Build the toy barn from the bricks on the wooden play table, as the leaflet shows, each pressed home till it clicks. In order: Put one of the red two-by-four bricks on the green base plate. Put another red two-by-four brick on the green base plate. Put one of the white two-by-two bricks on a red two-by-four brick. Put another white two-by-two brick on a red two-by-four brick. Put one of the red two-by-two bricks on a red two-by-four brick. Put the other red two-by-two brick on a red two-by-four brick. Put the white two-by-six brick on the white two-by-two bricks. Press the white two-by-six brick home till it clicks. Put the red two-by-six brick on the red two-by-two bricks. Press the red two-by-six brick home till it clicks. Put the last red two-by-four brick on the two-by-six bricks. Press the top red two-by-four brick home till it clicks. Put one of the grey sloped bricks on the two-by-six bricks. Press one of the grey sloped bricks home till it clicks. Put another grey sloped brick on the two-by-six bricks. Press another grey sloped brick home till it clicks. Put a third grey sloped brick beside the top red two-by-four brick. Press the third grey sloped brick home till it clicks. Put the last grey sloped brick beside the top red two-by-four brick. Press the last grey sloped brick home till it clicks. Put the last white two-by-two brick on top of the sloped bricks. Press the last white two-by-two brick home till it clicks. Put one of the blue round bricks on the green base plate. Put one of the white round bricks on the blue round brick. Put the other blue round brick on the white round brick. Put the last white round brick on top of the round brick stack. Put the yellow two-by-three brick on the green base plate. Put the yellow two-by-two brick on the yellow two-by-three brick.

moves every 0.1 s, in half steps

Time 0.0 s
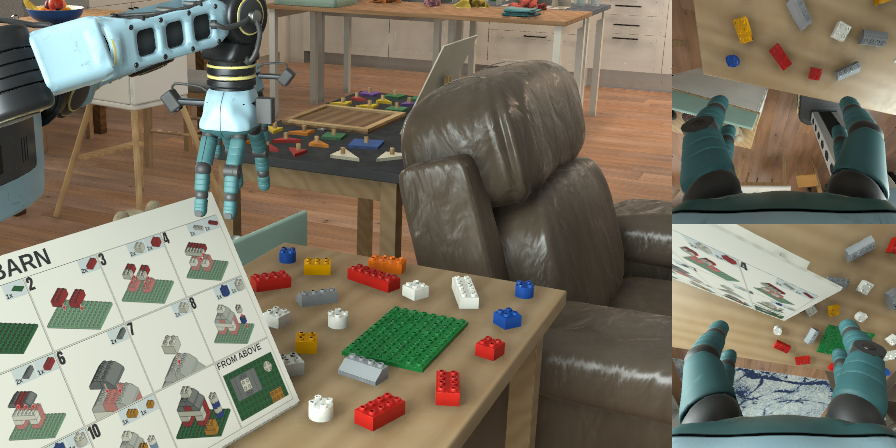C517 R474582553500600500522500597112t519434631i519566631m481566631r481434631e421538498 L464589655500600500477500403112t519566631i519434631m481434631r481566631e413557707

R498500498 L498498498
R498502490500504500500
R499506476500510498500
R498512462498530496500
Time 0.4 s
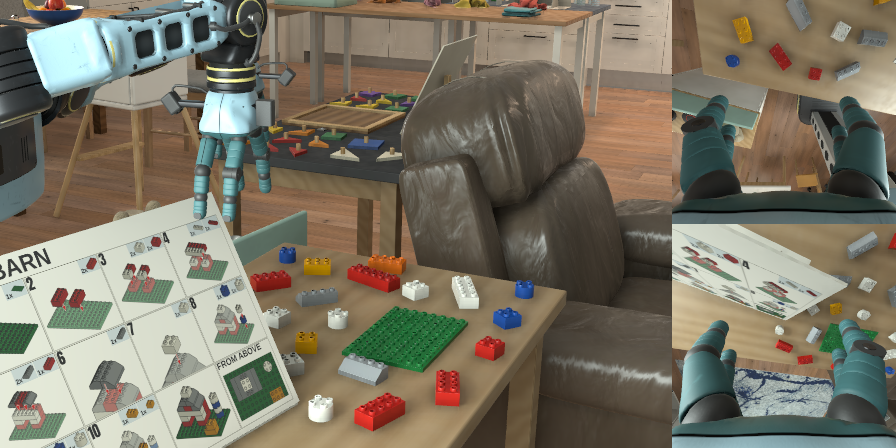C517 R474583551500600500526500597112t519434631i519566631m481566631r481434631e421538497 L464589655500600500477500403112t519566631i519434631m481434631r481566631e414557707

R498516454498554494500
R498518452496572492500
R500518452494582490500e481494475
R500516454492584492500e483488483
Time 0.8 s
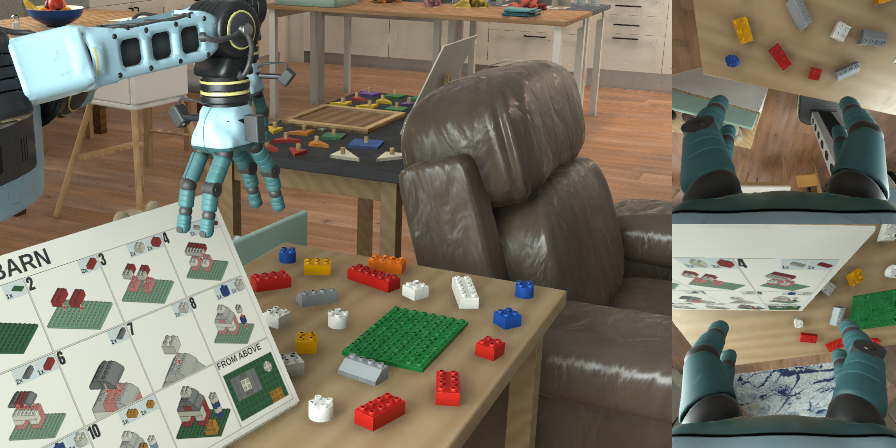C517 R474586543504600496562500579112t519434631i519566631m481566631r481434631e418538491 L464589654500600500477500403112t519566631i519434631m481434631r481566631e414557707

R500516456492584492500
R500516456490586494500
R500516456490586494500
R500516456490586496500
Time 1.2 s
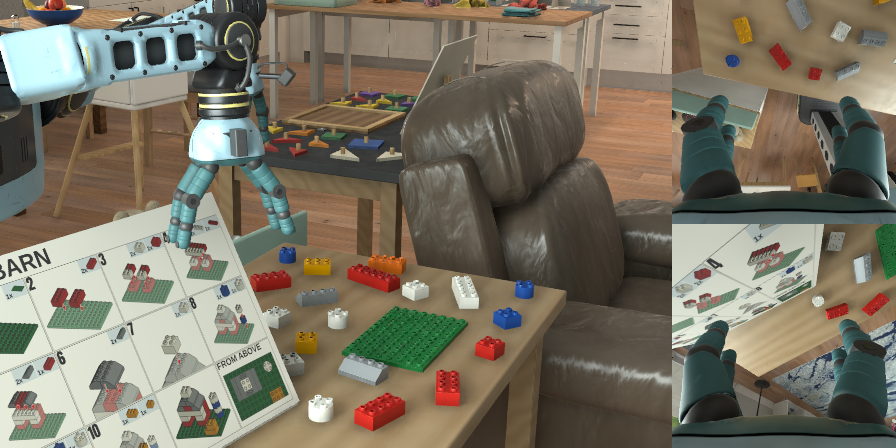C517 R475589536504599489592500540112t519434631i519566631m481566631r481434631e416537490 L464589654500600500477500403112t519566631i519434631m481434631r481566631e414557707

R500516456488584496500e500494504
R502518456488584497500e504494508
R502518456488584499500e506496510
R502518456488586501500
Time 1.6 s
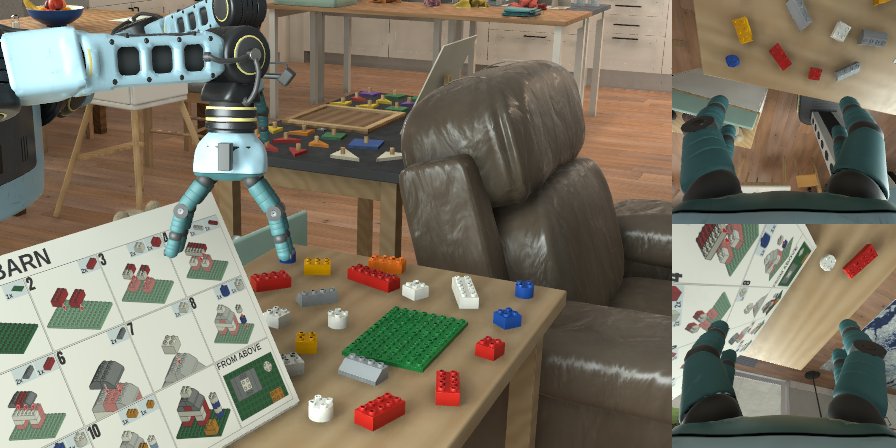C517 R475592528498598482600500491112t519434631i519566631m481566631r481434631e416536490 L464589654500600500477500403112t519566631i519434631m481434631r481566631e414557707

R500516456488586501500
R502516456490586504500
R502516456490584504500
R502518456490584506500e513512513
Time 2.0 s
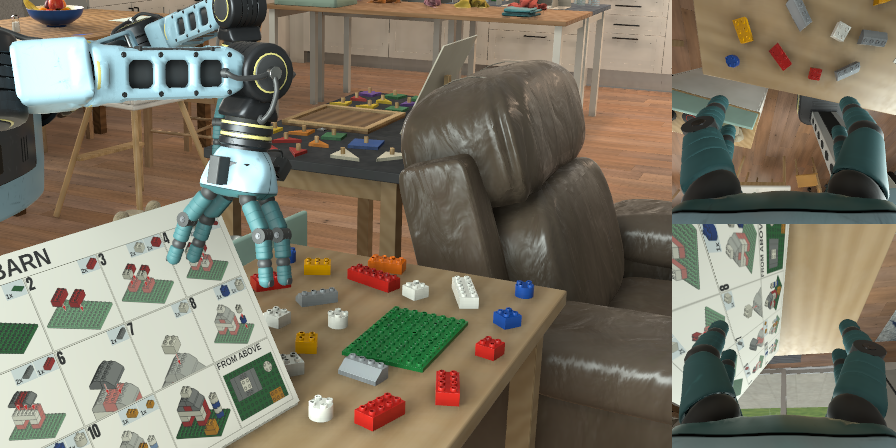C517 R476595521486597480583501444112t519434631i519566631m481566631r481434631e418538492 L464589654500600500477500403112t519566631i519434631m481434631r481566631e414557707

R502518454490584508500e511512512
R502518454492584508500e514516511
R502516454494584510500e512520508
R502516454494584510500
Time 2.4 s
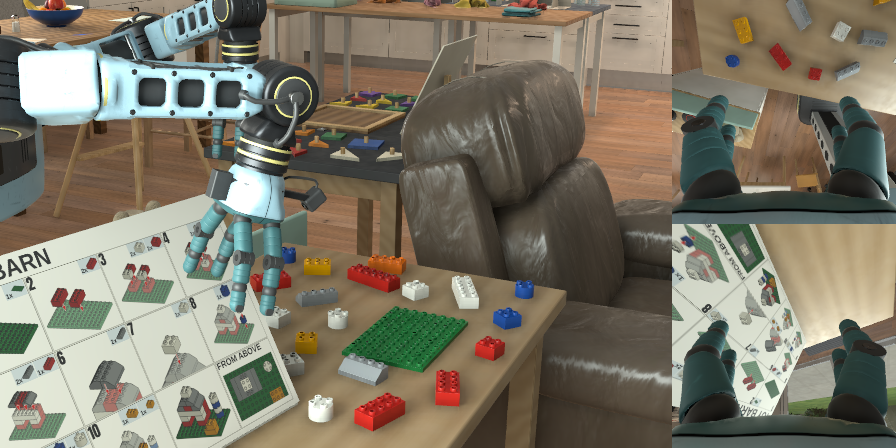C517 R476597514472595486547501412112t519434631i519566631m481566631r481434631e420540493 L464589654500600500477500403112t519566631i519434631m481434631r481566631e414557707

R500516452496586510500
R500518452496582510500
R500520448498578510500
R500520450498562508500
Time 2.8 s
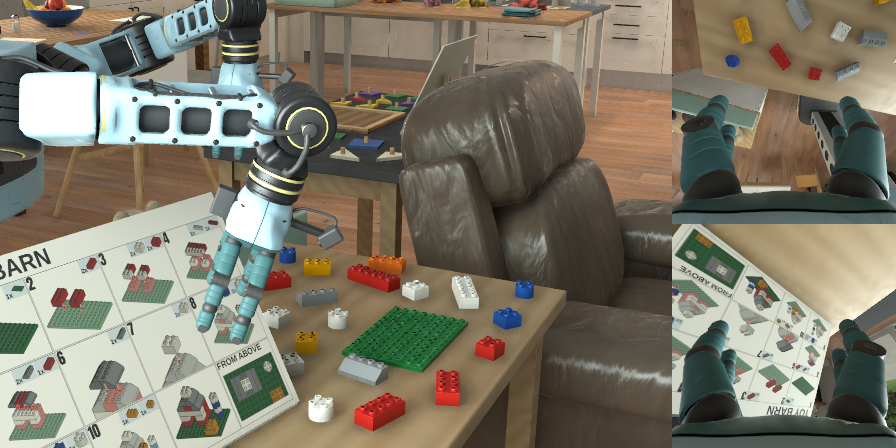C517 R477601506462593500501501400112t519434631i519566631m481566631r481434631e421545493 L464589654500600500477500403112t519566631i519434631m481434631r481566631e414557707

R500518458500540504500
R499512472500520502500
hold
hold
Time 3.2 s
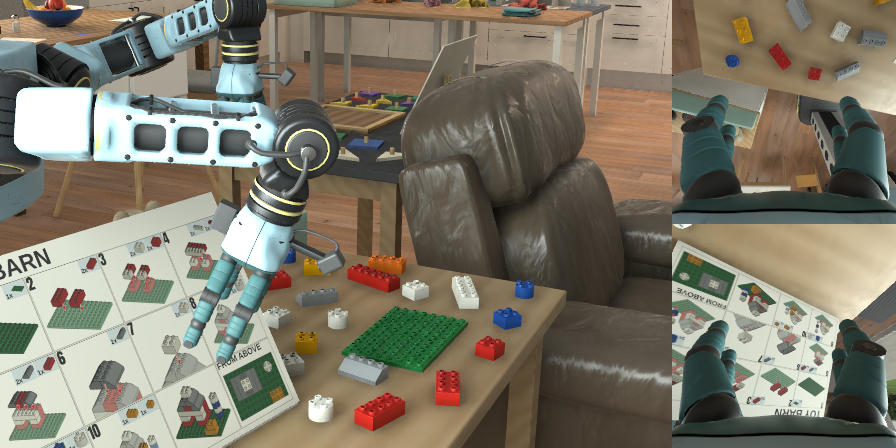C517 R477603502461592505488501401112t519434631i519566631m481566631r481434631e422548492 L464589654500600500477500403112t519566631i519434631m481434631r481566631e413557707

hold
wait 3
R496498498
R494498498
hold
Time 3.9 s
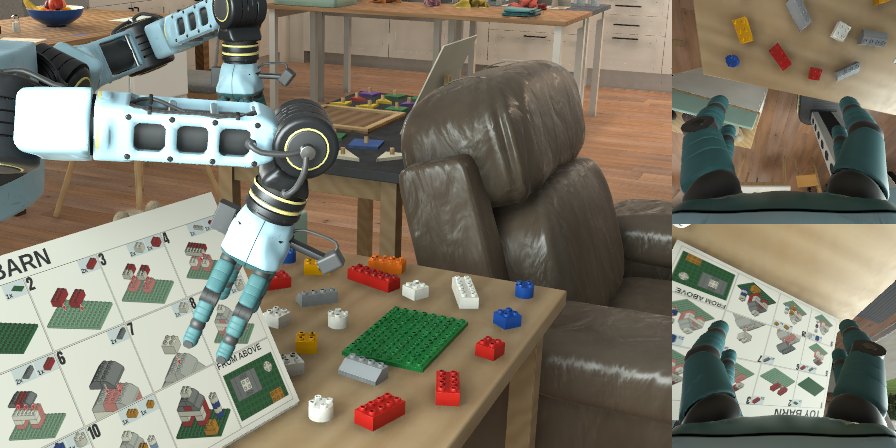C517 R477603502461592505488500401112t519434631i519566631m481566631r481434631e422548492 L464589654500600500477500403112t519566631i519434631m481434631r481566631e414557707

hold
hold
B501501499
B508504491
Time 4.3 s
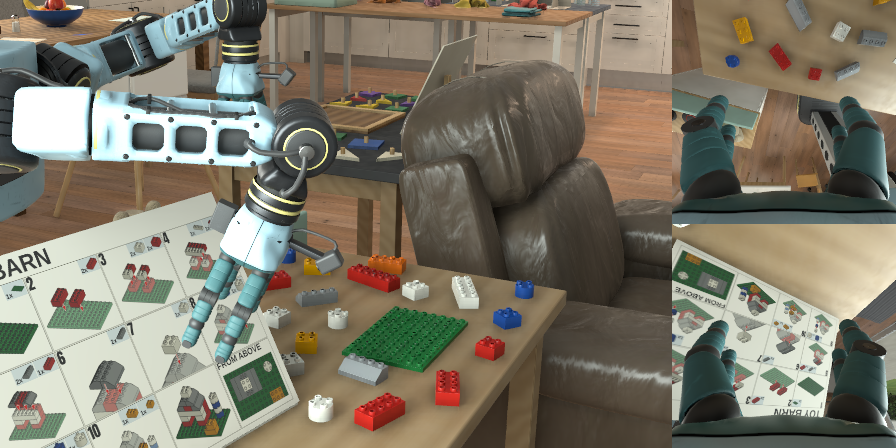C517 R477603502461592505488500401112t519434631i519566631m481566631r481434631e421548492 L464589654500600500477500403112t519566631i519434631m481434631r481566631e414557707

B519510477
B532517461
B542522450
B549525443
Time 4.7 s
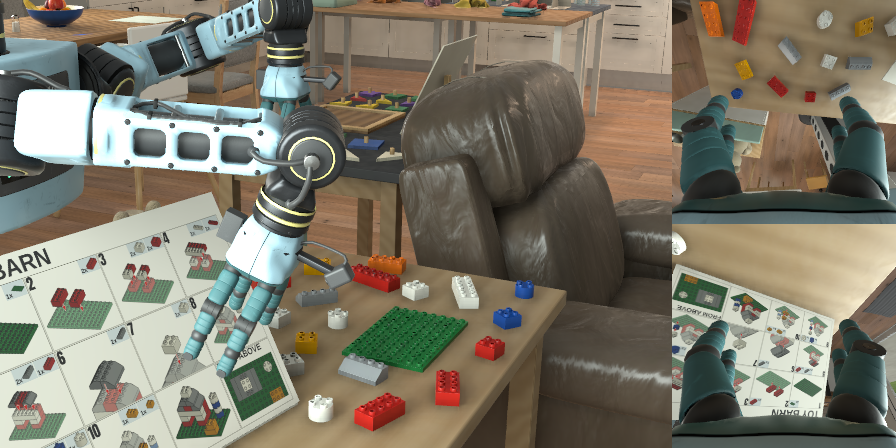C517 R481603492462592510476500403112t519434631i519566631m481566631r481434631e425548490 L488589645500600500466500406112t519566631i519434631m481434631r481566631e439557704

B550526441
B547524444
B540520452
L490496500 B531516464
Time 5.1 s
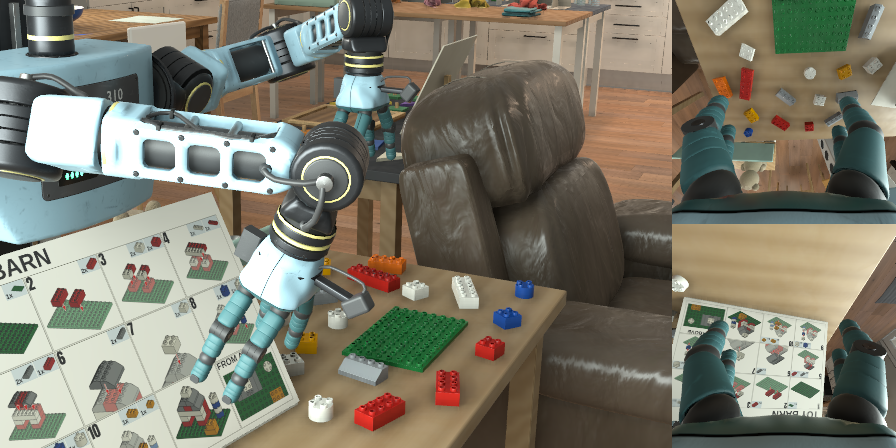C517 R486603479464592516461500408112t519434631i519566631m481566631r481434631e429548485 L516589629500600500452500413112t519566631i519434631m481434631r481566631e478557695

B518510478
hold
hold
hold
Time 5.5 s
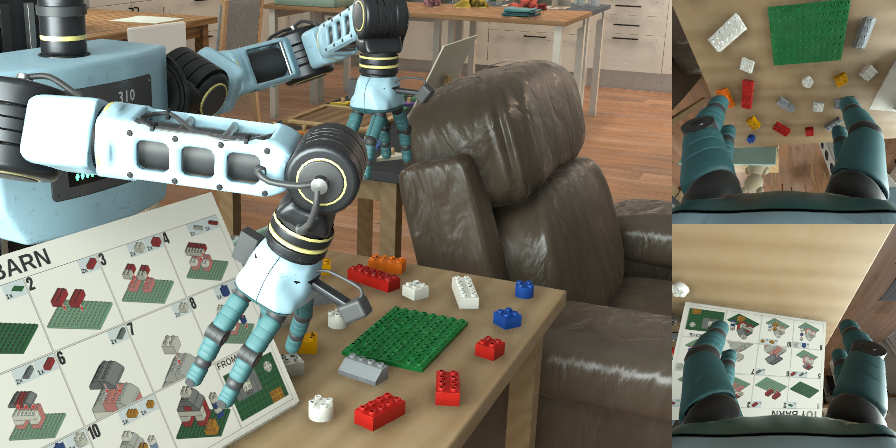C517 R485602477465592516459500409112t519434631i519566631m481566631r481434631e430547483 L519589627500600500449500414112t519566631i519434631m481434631r481566631e487558692

hold
hold
hold
hold
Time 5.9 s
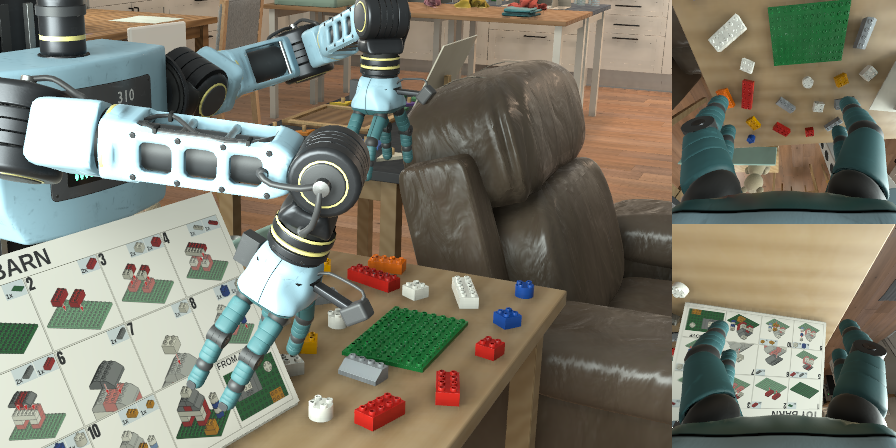C517 R486603477464592516459500409112t519434631i519566631m481566631r481434631e430548484 L520589626500600500449500414112t519566631i519434631m481434631r481566631e487557692

hold
hold
hold
hold
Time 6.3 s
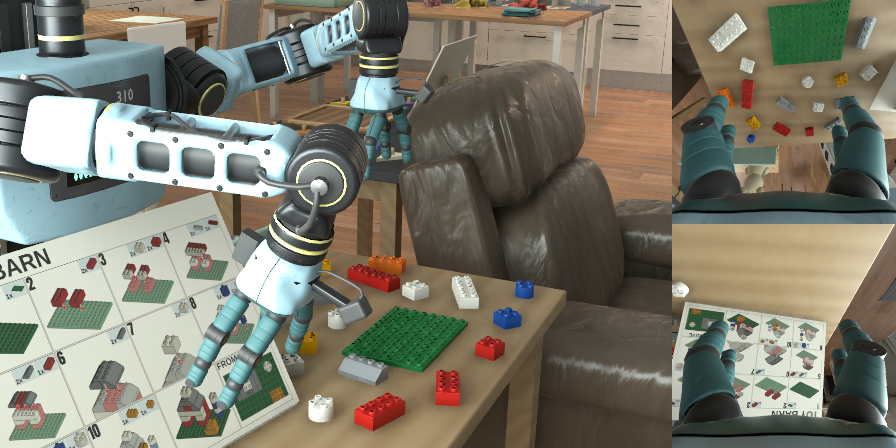C517 R486603477464592516459500409112t519434631i519566631m481566631r481434631e430548484 L520589627500600500449500414112t519566631i519434631m481434631r481566631e487557692

L503506488t500489500i500511500m500511500r500489500
L507514472500504500500t500488500i500512500m500512500r500488500
L516530443500516500500t500489500i500511500m500511500r500489500e531454467
L526544415500532498500t500489499i500511499m500511499r500489499e550448444
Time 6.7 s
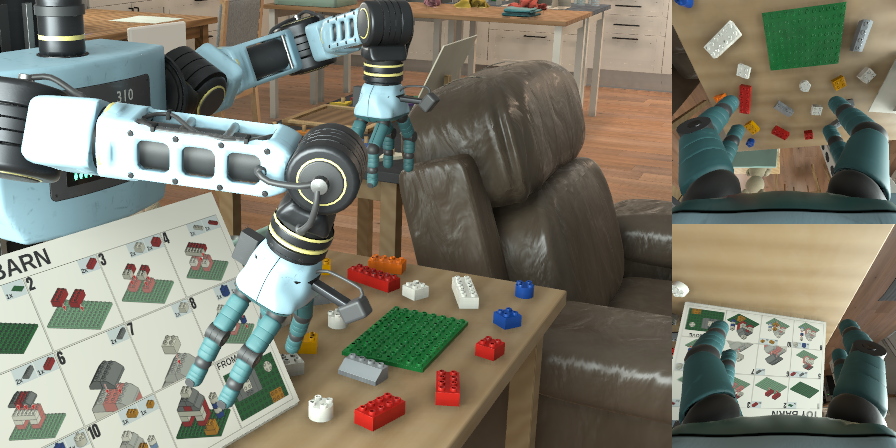C517 R486602477464592516459500409112t519434631i519566631m481566631r481434631e430548484 L522592621499600501446500416091t519553631i519446631m481446631r481554631e489553690

L535560387500548498500t500489500i500511500m500511500r500489500e567448421
L539572372498560498500t500489500i500511500m500511500r500489500
L542576362496566500500t500488500i500512500m500512500r500488500
L542578360496570500500t500489500i500511500m500511500r500489500
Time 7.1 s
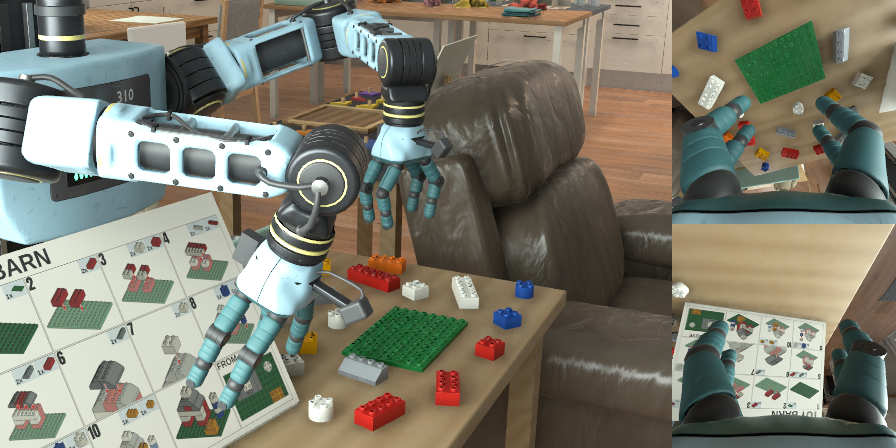C517 R486603477464592516459500409112t519434631i519566631m481566631r481434631e430548484 L529604600499600502421500438063t519538631i519459631m481459631r481541631e501544674

L542578360496570498500t500497500i500505500m500505500r500495500
L542578362496570498500t500486497i500522496m500522496r500478496
L542578362496570498500t500496499i500506499m500506499r500495499
L542576366496568498500t500485497i500521495m500521495r500479495e530532357
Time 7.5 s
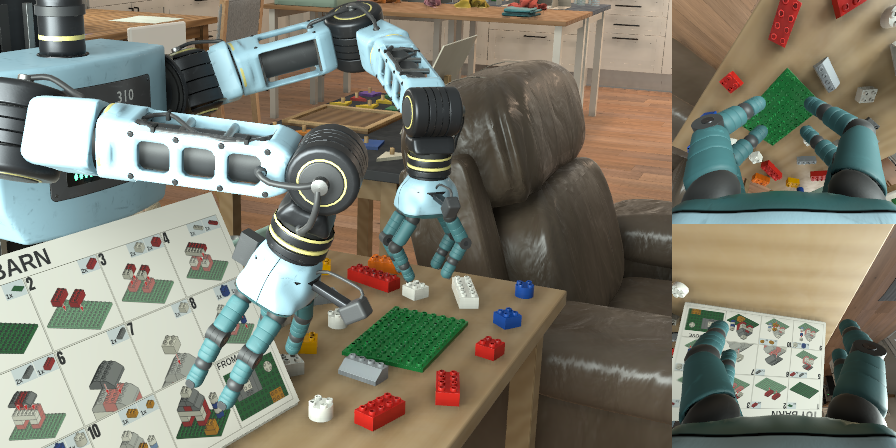C517 R486603477465592516459500409112t519434631i519566631m481566631r481434631e430547484 L536617578499600502403499474039t519528630i519473630m481473630r481527630e511544650

L539572374494562498500t500505501i500494501m500494501r500506501
L535564387494554498500
L526560409496540498500
L519554433496526496500t500503501
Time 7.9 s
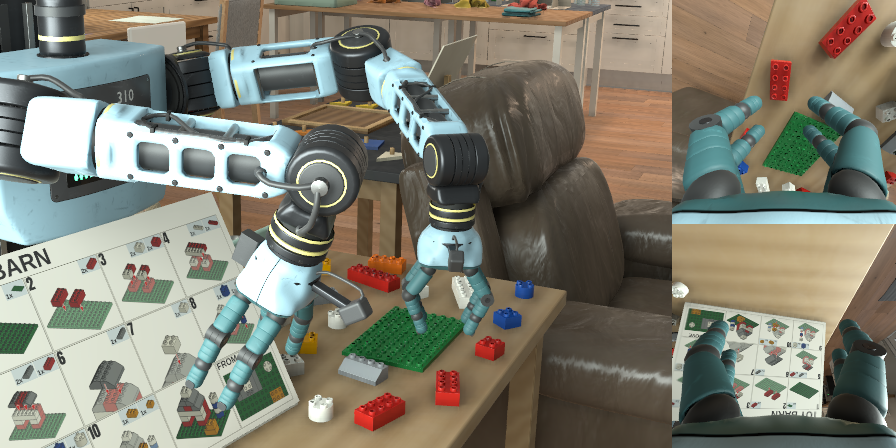C517 R486603477465592516459500409112t519434631i519566631m481566631r481434631e430547484 L542628560498600501400498503048t519533631i519469631m481469631r481531631e513552629

L510548460
L505538480
L500524494498502498500
L500510500
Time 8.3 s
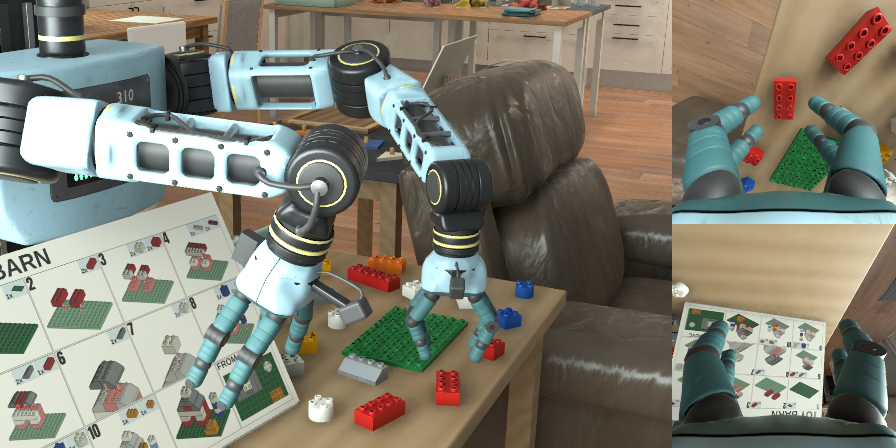C517 R486603477465592516459500409112t519434631i519566631m481566631r481434631e430547484 L544634556500600500400500506049t519533631i519468631m481468631r481533631e513557623

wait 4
L498498502
hold
hold
L496516506500502500500
L496536508500504500500
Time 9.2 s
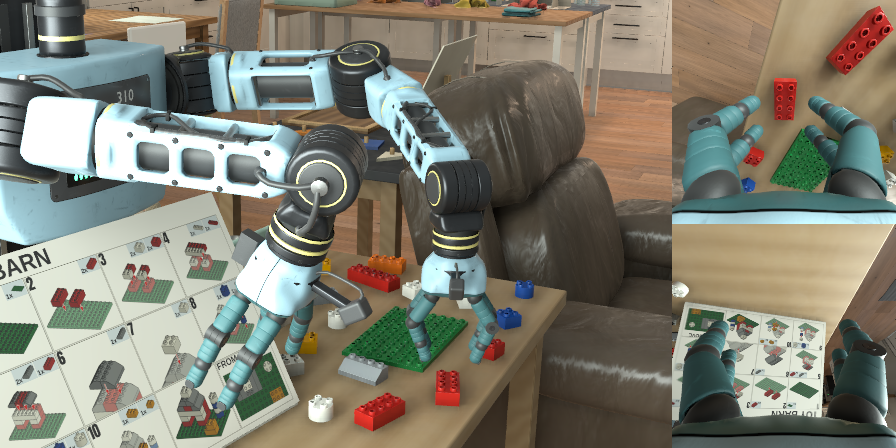C517 R486603477464592517459500409112t519434631i519566631m481566631r481434631e430547484 L544635556500600500400500507049t519533631i519468631m481468631r481533631e513557623

L496556508e498524490
L498560506t500499500
L498554504500502500500t500493499i500510499m500510499r500490499
L498538502t500495500i500505500m500505500r500495500
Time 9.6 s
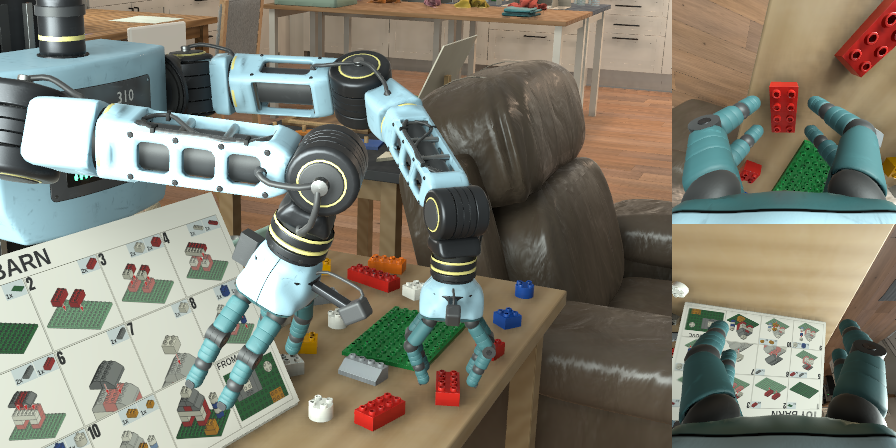C517 R486603477464592516459500409112t519434631i519566631m481566631r481434631e430547484 L543644557500600500400500508046t519531631i519469631m481469631r481531631e513561621

L498522502t500488500i500512500m500512500r500488500
Lt500493500i500506500m500506500r500494500
L498502502t500489497i500518495m500518495r500482495
Lt500479490i500533484m500533484r500467484
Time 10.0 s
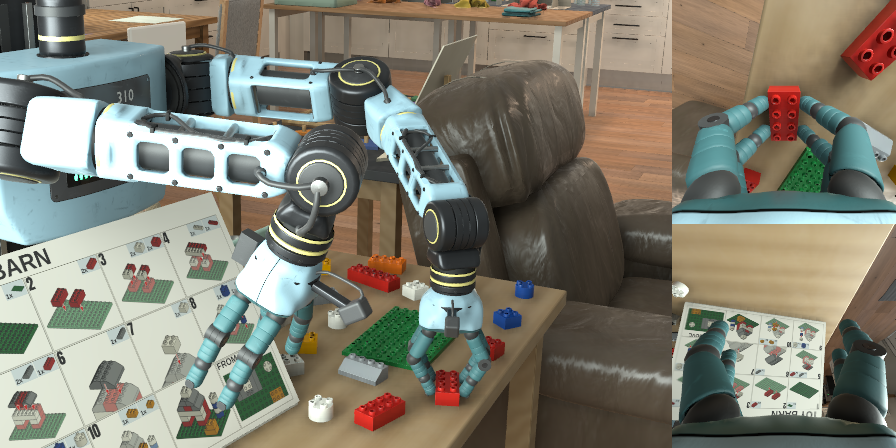C517 R486603477464592516459500409112t519434631i519566631m481566631r481434631e430547484 L543647557500600500400500509029t519522631i519477631m481477631r481523631e513563621

Lt500470484i500544472m500544472r500456472
L498496502
L498482502t500472486r500458473
L496464506500496500500
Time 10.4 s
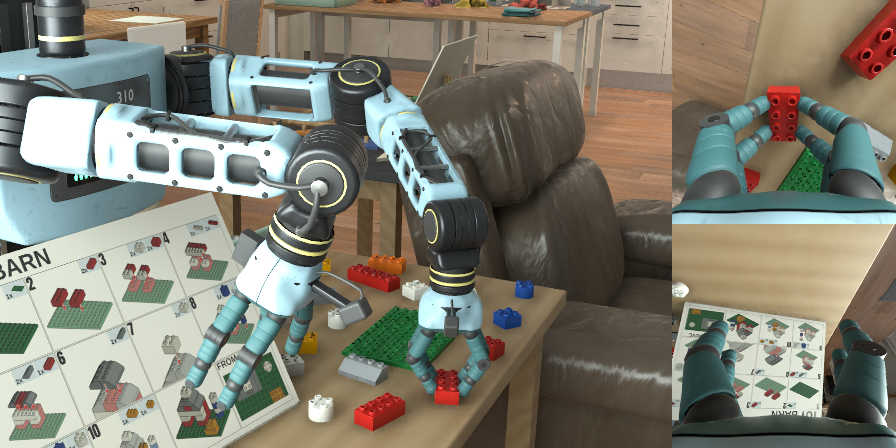C517 R486603477464592517459500409112t519434631i519566631m481566631r481434631e430548484 L543647557500600500400500509024t519520629i519479630m481479630r481520630e513562621

L485446521500480498500
L470440543500460500500
L457454562500436500500e505450572
L449474576500418500500
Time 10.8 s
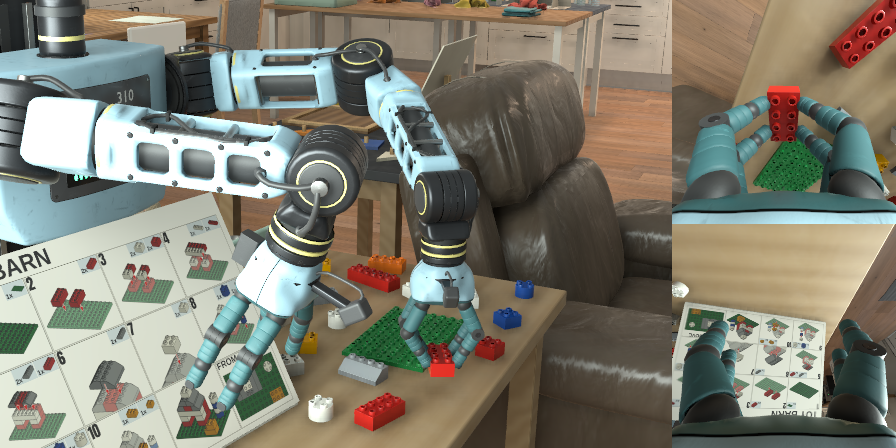C517 R486603477464592517459501409112t519434631i519566631m481566631r481434631e430548484 L540638562501600500400501490024t519520629i519479630m481479630r481520630e514556630

L445490582500408502500
L442496584500404502500
L442498586500402502500e492494590
L440500584500402502500e490504584
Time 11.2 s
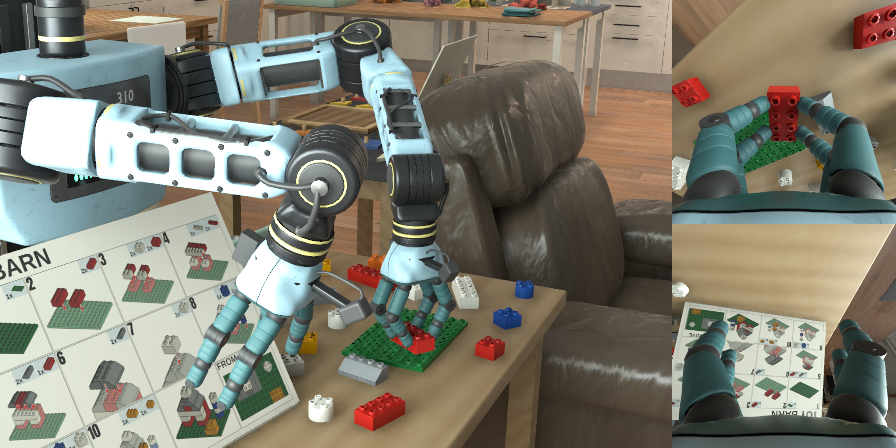C517 R486603477464592517459501409112t519434631i519566631m481566631r481434631e430548484 L531637575501600499419500441024t519520629i519479630m481479630r481520630e513551644

L443506582500410502500e486512584
L447514574502424502500e485520577
L462526554502450502500e490530552
L479534531e497526522
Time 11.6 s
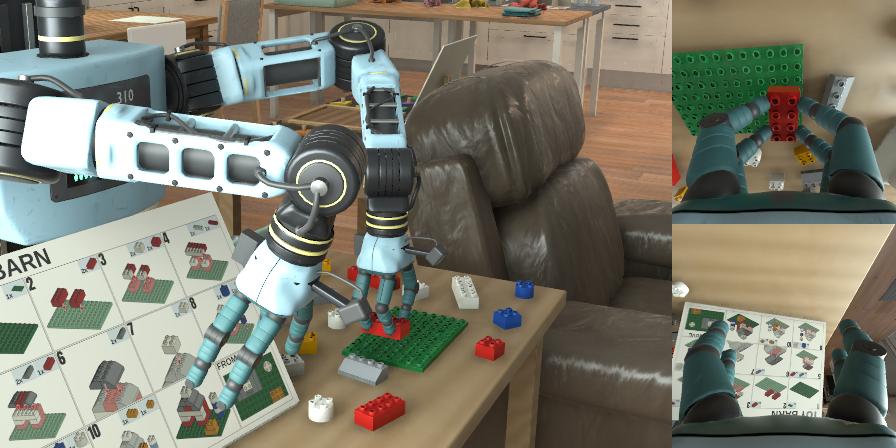C517 R486603477464592517459500409112t519434631i519566631m481566631r481434631e430548484 L522639588501600499453500412024t519520629i519479630m481479630r481520630e511554658

L492532512
L496522504
hold
L498504502
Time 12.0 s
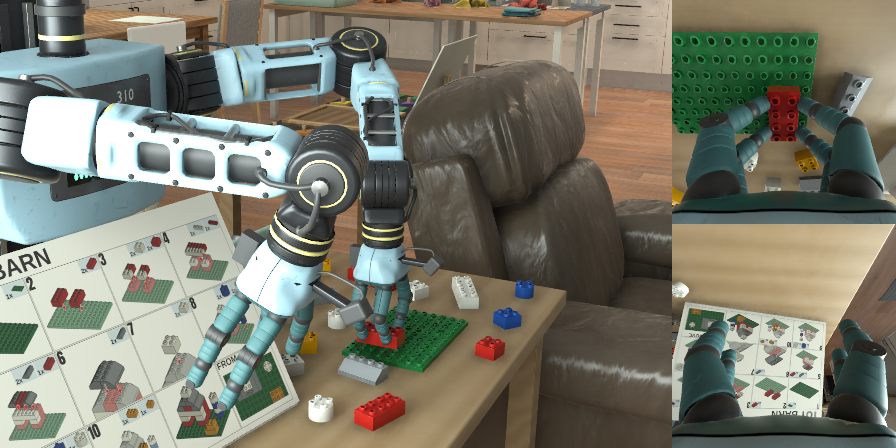C517 R486603477464592517459500409112t519434631i519566631m481566631r481434631e430548484 L521643589500600500457500410024t519520629i519479630m481479630r481520630e511556658

hold
hold
Lt500473487i500543472m500543472
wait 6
L496498498
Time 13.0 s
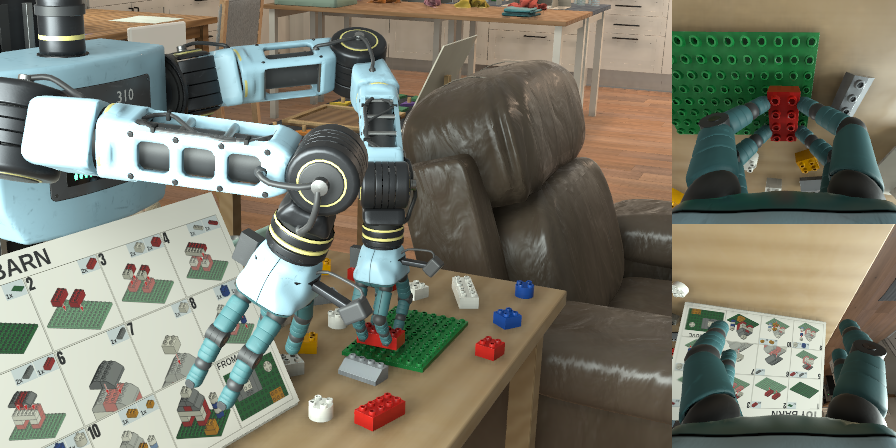C517 R486603477464592516459500409112t519434631i519566631m481566631r481434631e430547484 L521643589500600500457500410024t519520629i519479630m481479630r481520630e511556658

L496498496502500500500
L496500496
L498504498
L498506500
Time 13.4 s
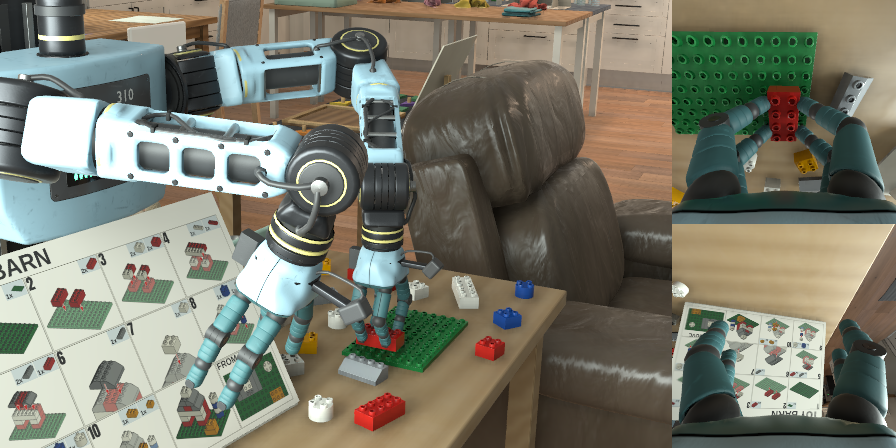C517 R486603477464592516459500409112t519434631i519566631m481566631r481434631e430547484 L521644588500600501457501410024t519520629i519479630m481479630r481520630e511556657

L498506500
L498506500
L498506500
L498508502
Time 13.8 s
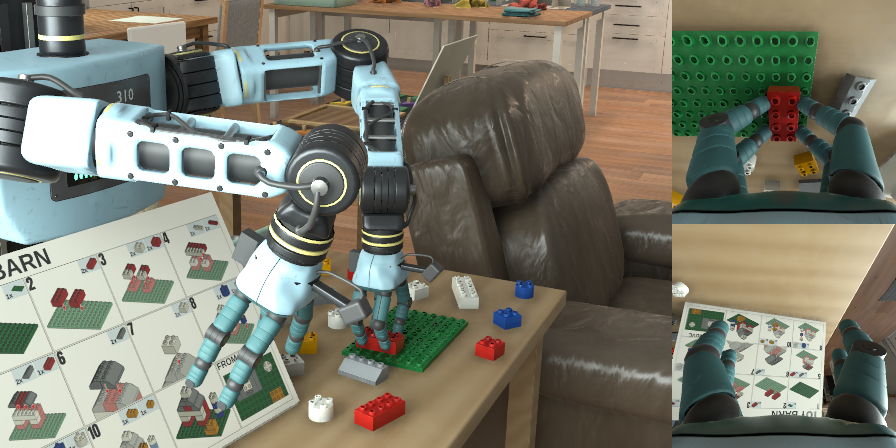C517 R486603477464592516459500409112t519434631i519566631m481566631r481434631e430547484 L521645588500600501457501410024t519520629i519479630m481479630r481520630e511557656

L498510502
L498514502
L498518502
L498522502
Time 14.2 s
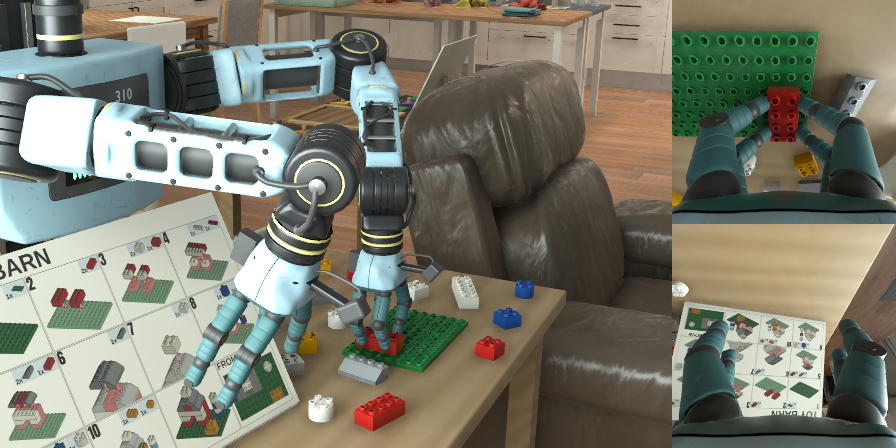C517 R485602477465592516459501409112t519434631i519566631m481566631r481434631e430547484 L521645588500600501457501410024t519520629i519479630m481479630r481520630e511557656

L498526502
L498524502
L498520502500500502500
L498514502
